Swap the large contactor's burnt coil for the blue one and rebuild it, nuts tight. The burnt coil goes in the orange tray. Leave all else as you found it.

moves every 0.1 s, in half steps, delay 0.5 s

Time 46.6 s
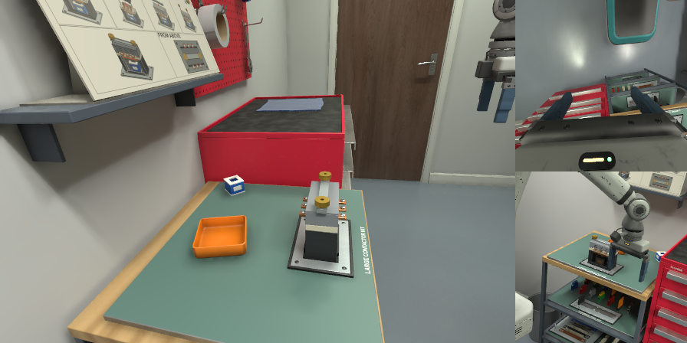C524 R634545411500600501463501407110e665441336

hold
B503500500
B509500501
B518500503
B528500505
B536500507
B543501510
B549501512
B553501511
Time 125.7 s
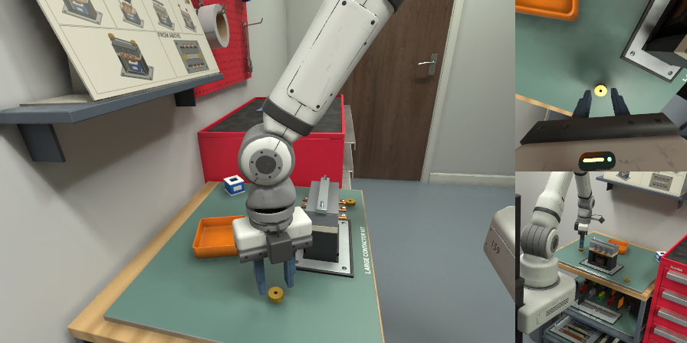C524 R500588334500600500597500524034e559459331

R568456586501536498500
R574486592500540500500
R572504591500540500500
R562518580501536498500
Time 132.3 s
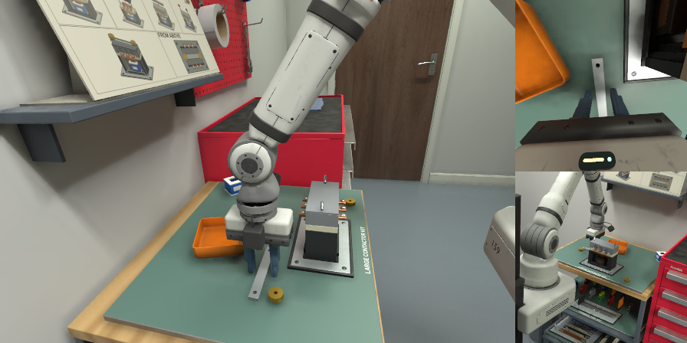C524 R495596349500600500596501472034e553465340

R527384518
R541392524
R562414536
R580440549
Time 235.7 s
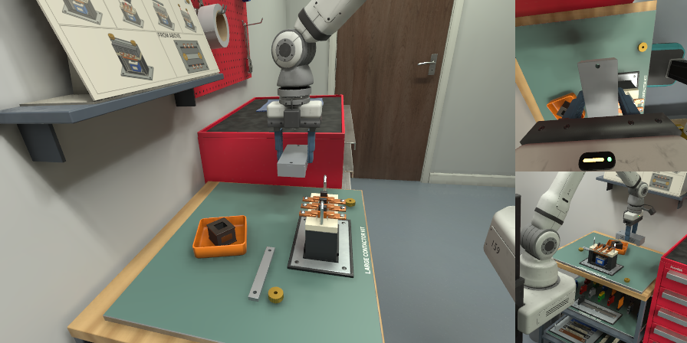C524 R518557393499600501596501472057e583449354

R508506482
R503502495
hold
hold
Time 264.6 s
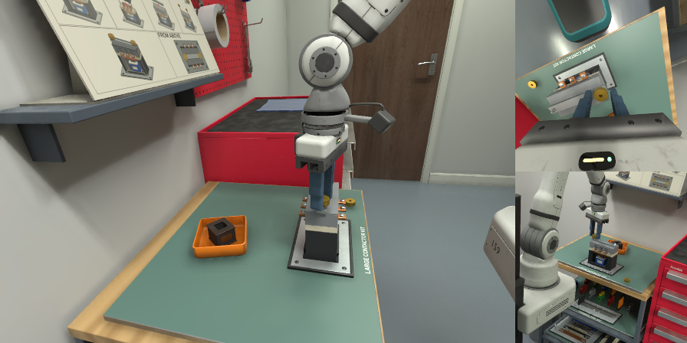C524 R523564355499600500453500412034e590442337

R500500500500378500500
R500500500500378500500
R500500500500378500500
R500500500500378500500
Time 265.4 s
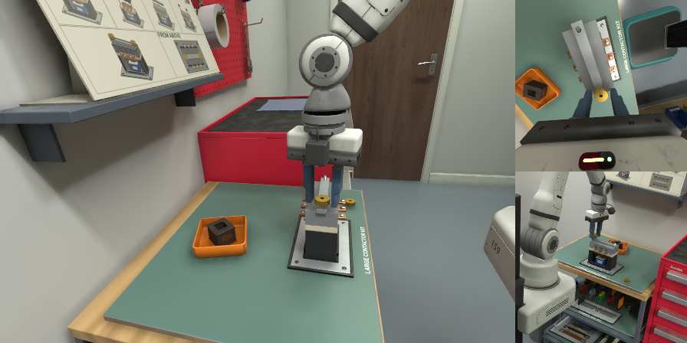C524 R524564355500600500592501462034e590442338

R500498500499424502500
hold
R500500500500494500500
R500500500
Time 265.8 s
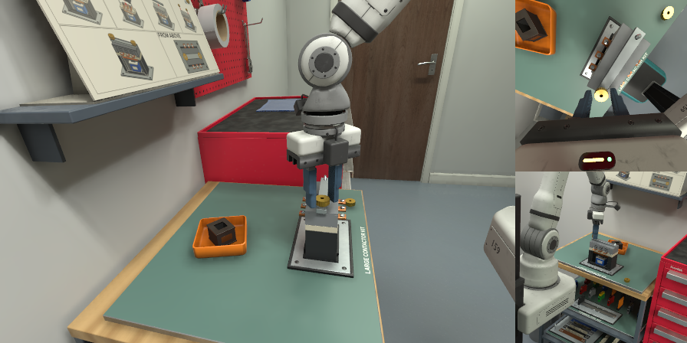C524 R524564355500600500590500543034e590442338

hold
R500500500500508500500
R500500500500548500500
R500500500500590500500
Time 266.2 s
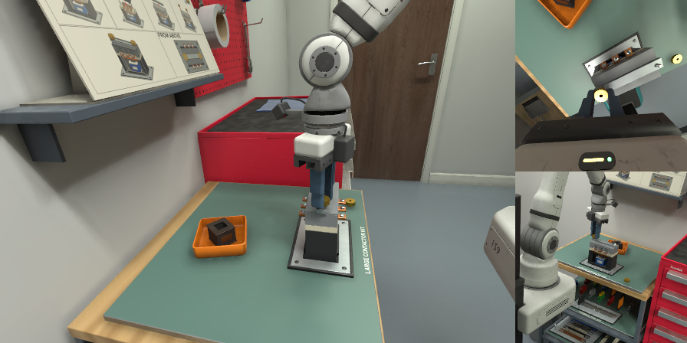C524 R524563355499600500563501578024e590442338

R500500500500616500500
R500500500500622500500
R500500500500622500500
R500500500500622500500
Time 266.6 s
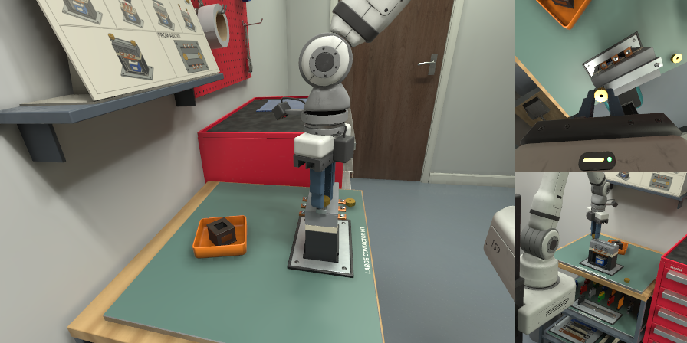C524 R524563355499600500566500575023e590442338

R500500500500622500500
R500500500500622500500
R500500500500622500500
R500500500500622500500
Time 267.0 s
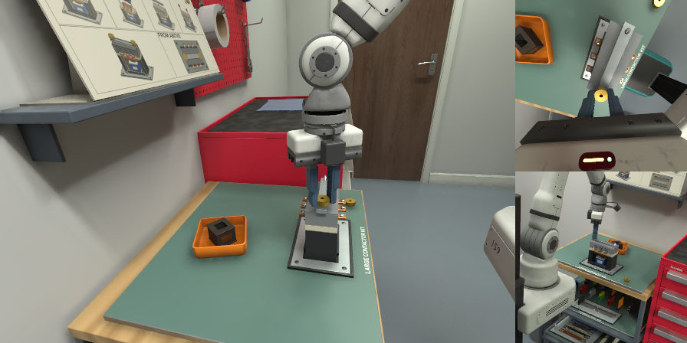C524 R524564355499600500600501507023e590442338

R500500500500622500500
R500500500500622500500
R500500500500622500500
R500500500500622500500
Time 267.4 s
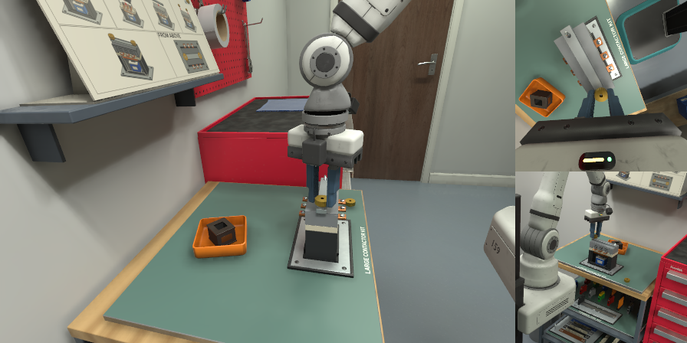C524 R524564355499600500572501431023e590442337

R500500500500622500500
R500500500500622500500
R500500500500622500500
R500500500500622500500
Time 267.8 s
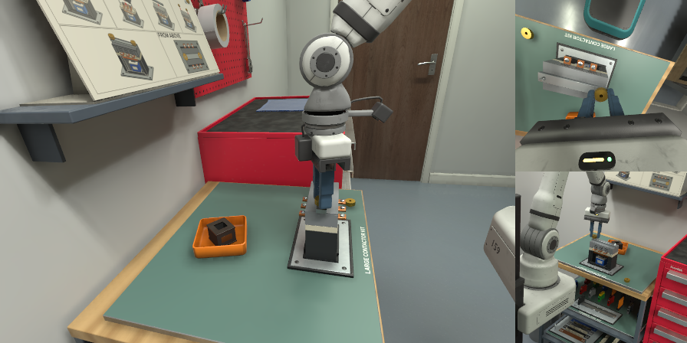C524 R524564355499600500497500400023e590442337

R500500500500622500500
R500500500500622500500
R500500500500622500500
R500500500500622500500
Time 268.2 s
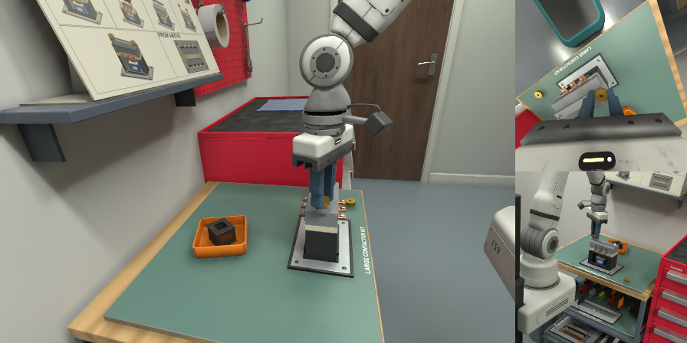C524 R524564355499600501424500435023e590442337

R500500500500622500500
R500500500500622500500
R500500500500622500500
R500500500500614500500
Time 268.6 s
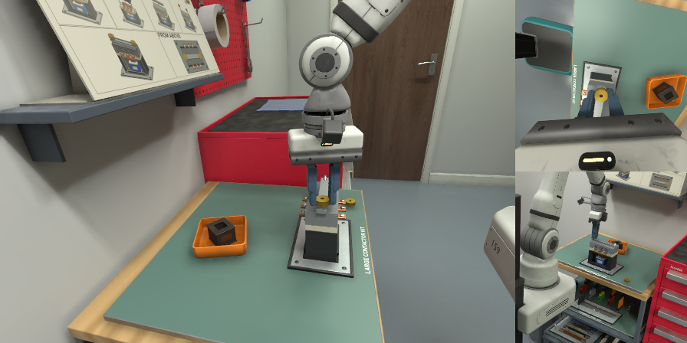C524 R524564355499600501401499513023e590442337

R500500500500576500500
hold
R500500500500506500500
hold
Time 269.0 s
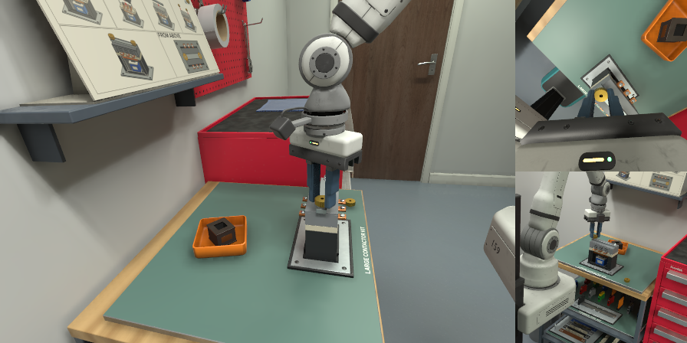C524 R524564355499600500443499582023e590442338

hold
R500500500500500500511
hold
hold
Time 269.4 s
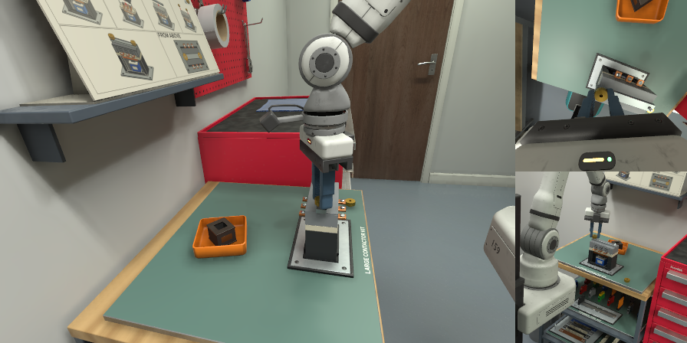C524 R524564355499600500484500599023e590442338

hold
R500500500500492500500
R500500500500454500500
R500500500500410500500
R500500500500384500500
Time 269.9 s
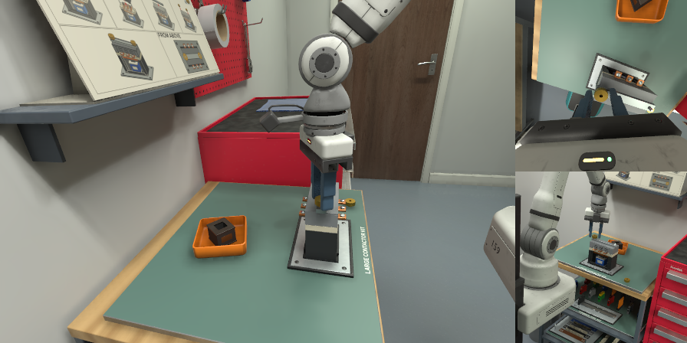C524 R524564355499600500484500599034e590442338

R500500500500378500500
R500500500500378500500
R500500500500378500500
R500498500500378500500
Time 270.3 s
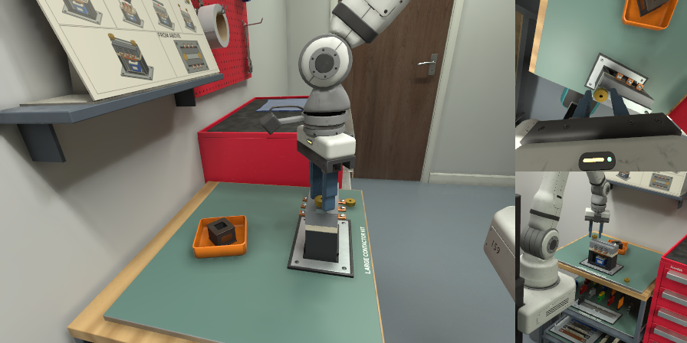C524 R524564355500600500465499594034e590442338

R500498500500378500500
R500500500500378500500
R500500500500378500500
R501500498500378500500
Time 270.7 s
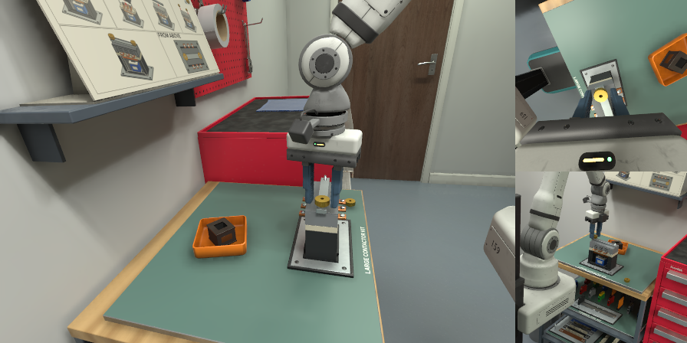C524 R524564355499600501407499537034e590442338

R503500499500378500500
R502500501500378500500
R500500500501380498500
R500500500501380498500
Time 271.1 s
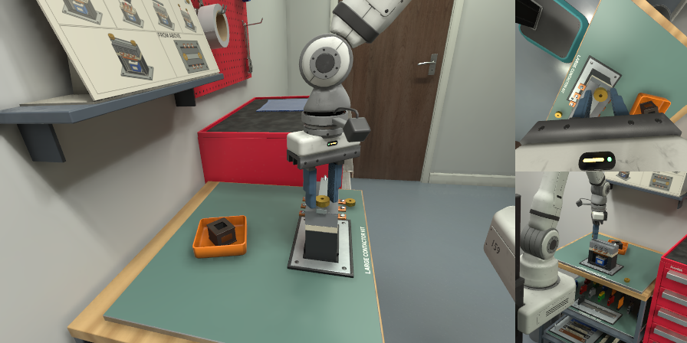C524 R523564355499600501410499456034e590442337

R500500500500378500500
R500498500500378500500
R500498500500378500500
R500500500500378500500
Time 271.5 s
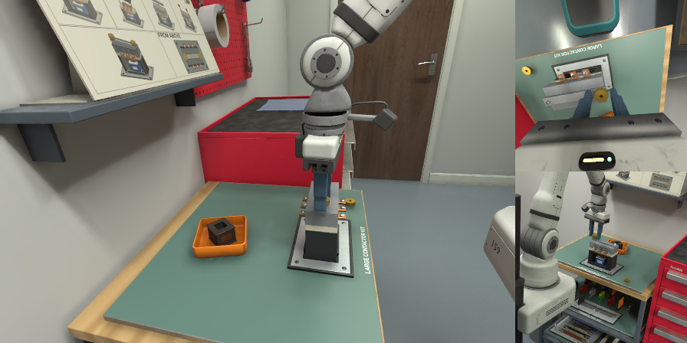C524 R524564355499600500472500404034e590442338

R500500500500378500500
R500500500500378500500
R500500500500378500500
R500500500500378500500
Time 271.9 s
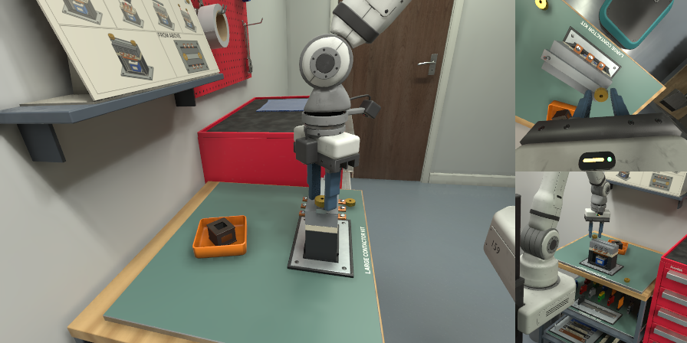C524 R524564355499600500552501415034e590442338

R500500500500378500500
R500498500500378500500
R500498500500386500479
R500500500500424500500
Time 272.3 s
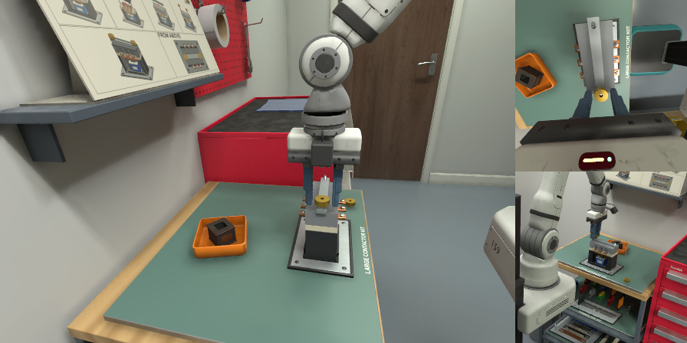C524 R524564355499600500598501482034e590442337

hold
hold
hold
hold
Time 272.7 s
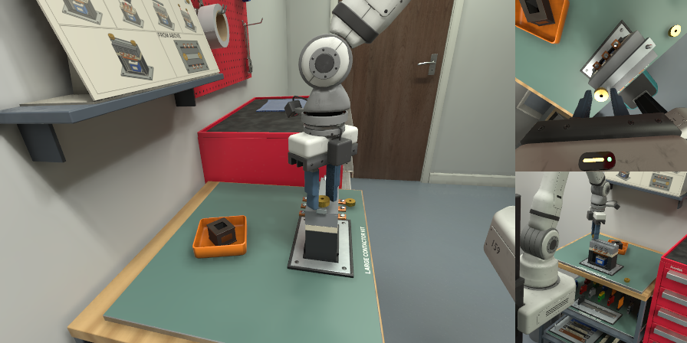C524 R524564355500600500579500561034e590442338

R500500500500508500500
R500500500500546500500
R500500500500590500500
R500500500500616500500
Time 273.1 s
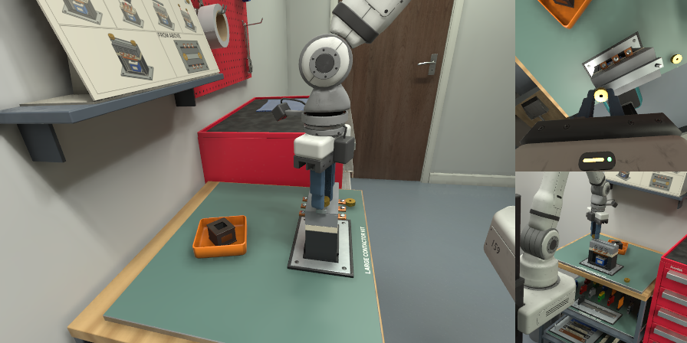C524 R524564355500600500563500578023e590442337

R500500500500620500500
R500500500500622500500
R500500500500622500500
R500500500500622500500
R500500500500622500500
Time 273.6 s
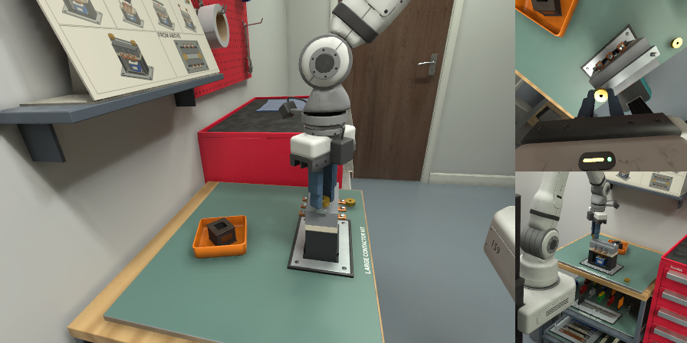C524 R524564355500600500583500556023e590442338

R500500500500622500500
R500500500500622500500
R500500500500622500500
R500500500500622500500
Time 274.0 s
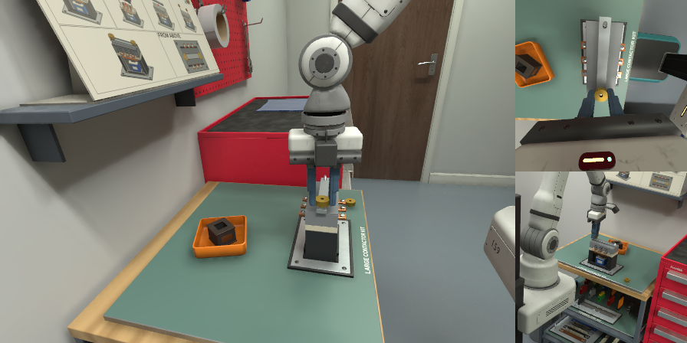C524 R524564355499600500597501476023e590442338

R500500500500622500500
R500500500500622500500
R500500500500622500500
R500500500500622500500
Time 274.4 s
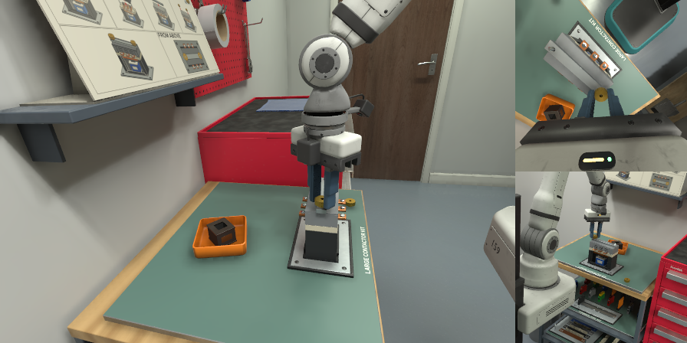C524 R524564355499600500548500412023e590442338

R500500500500622500500
R500500500500622500500
R500500500500622500500
R500500500500622500500
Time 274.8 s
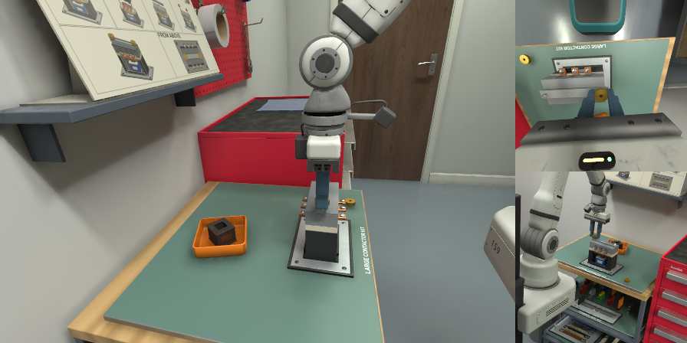C524 R524564355499600500467500406023e590442338

R500500500500622500500
R500500500500622500500
R500500500500622500500
R500500500500622500500
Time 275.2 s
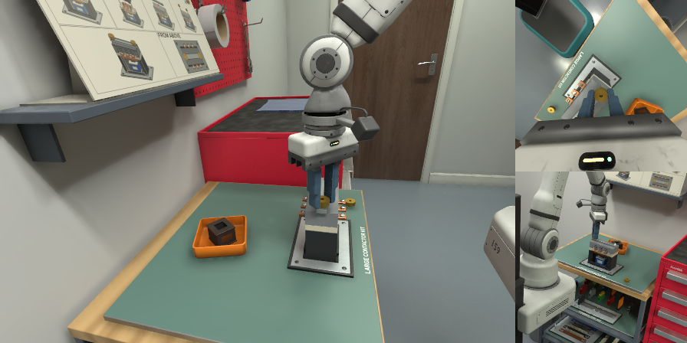C524 R524564355499600500408499462023e590442338

R500500500500622500500
R500500500500614500500
R500500500500576500500
hold
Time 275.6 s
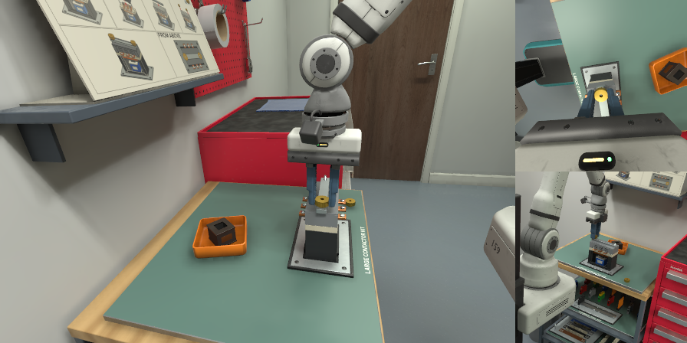C524 R524564355499600501410499543023e590442338

R500500500500506500500
hold
hold
R500500500500500500511
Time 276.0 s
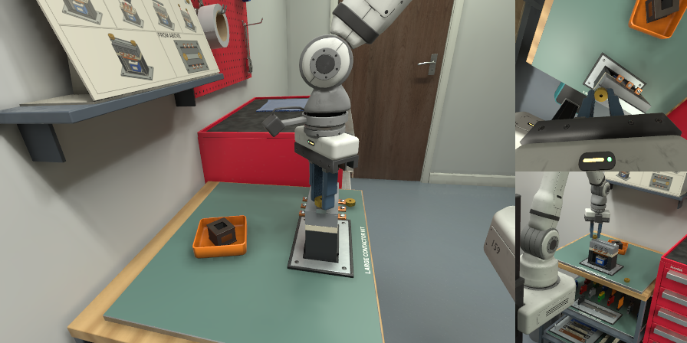C524 R524564355499600501470499595023e590442338

hold
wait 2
R500500500500492500500
R500500500500454500500
R500500500500410500500
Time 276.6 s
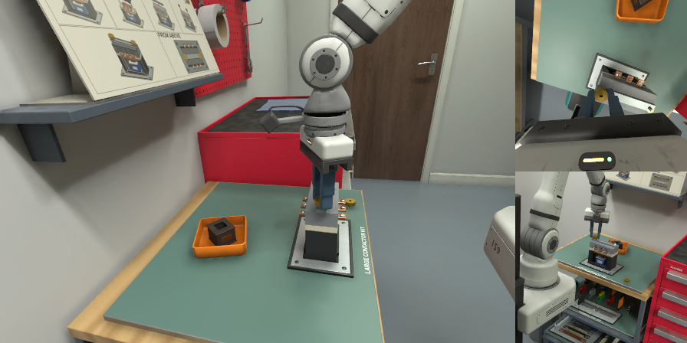C524 R524564355499600501484499599023e590442338

R500498500500384500500
R500498500500380500500
R500500500500378500500
R500500500498378499500
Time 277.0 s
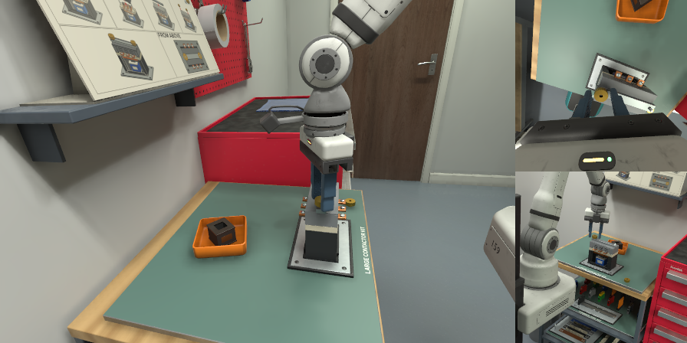C524 R524564355499600501482499598034e590442338

R500500500498378499500
R500500500500378500500
R500500500500378500500
R500500500500378500500
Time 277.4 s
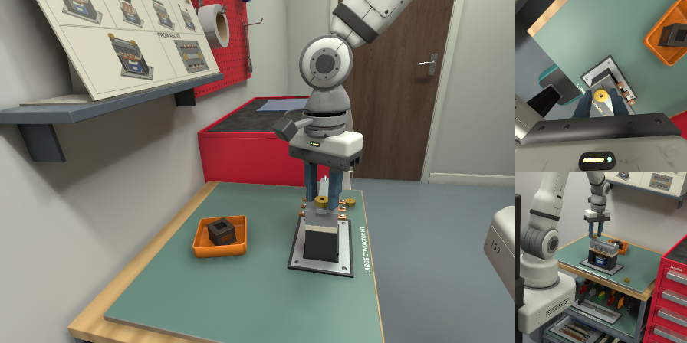C524 R524564355499600501424499564034e590442337

R500500500500378500500
R500500500500378500500
R501498498500378500500
R500498500500378500500
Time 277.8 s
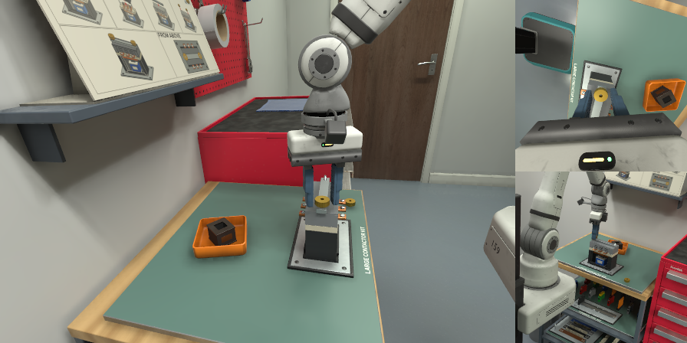C524 R524564355499600500401499486034e590443338

R500500500500378500500
R500500500500378500500
R500500500500378500500
R500500500500378500500
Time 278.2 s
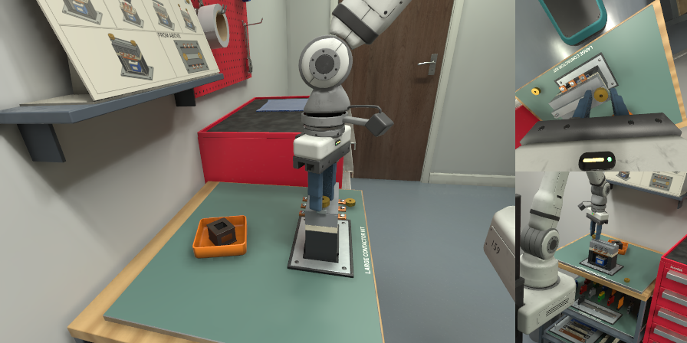C524 R524564355499600500444500417034e590443338

R502500501500378500500
R500500500500378500500
R500498500500378500500
R500498500500378500500
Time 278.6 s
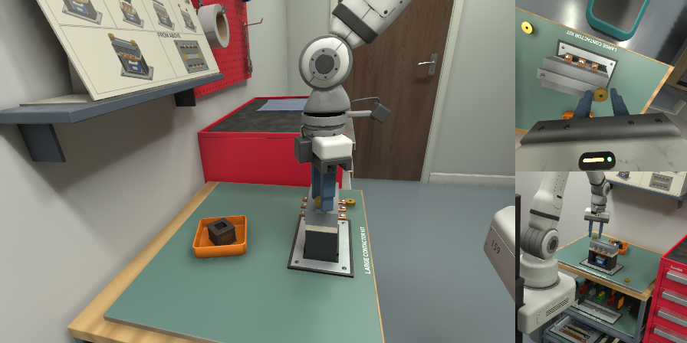C524 R524564355499600500524500403034e590443338

R500500500500380500500
R500500500500380500500
R500500500500378500500
R500500500500384500479
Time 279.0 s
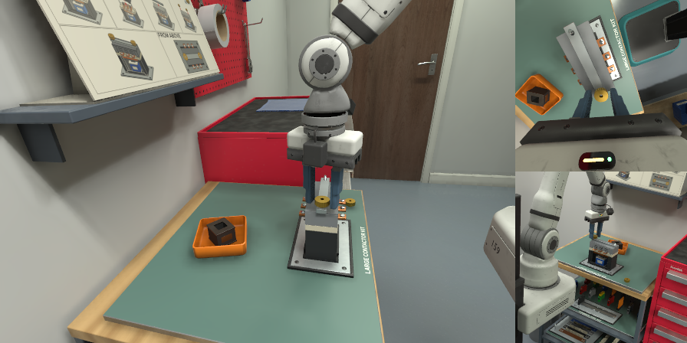C524 R524564355499600500588501453034e590443338

R500500500499424502500
R500500500499468502500
hold
R500500500500508500500
